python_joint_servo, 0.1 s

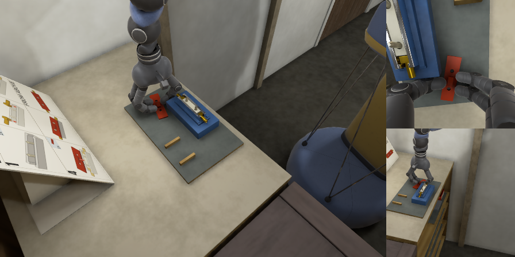R joints 105 32 -119 85 -70 14 139, 879 -245 816, 1 0 -100, 100 6 1, 17, tips 0 -21 159, 15 19 160, -15 20 160. Torso joints 586. Base. Camera 998 320 1422, -23 -57 -79, -91 41 -2
arm.servo_j([1.835, 0.553, -2.071, 1.484, -1.229, 0.239, 2.428])
arm.gripper.move(0.017)
arm.move_thumb(0.000, -0.021, 0.159)
arm.move_index(0.015, 0.019, 0.160)
arm.move_middle(-0.015, 0.020, 0.160)
torso.move(0.586)
base.move(0.000, 0.000, 0.000)

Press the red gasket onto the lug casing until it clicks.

arm.servo_j([1.834, 0.553, -2.071, 1.484, -1.227, 0.239, 2.429])
arm.gripper.move(0.008)
arm.move_thumb(0.000, -0.016, 0.159)
arm.move_index(0.015, 0.014, 0.160)
arm.move_middle(-0.015, 0.015, 0.160)
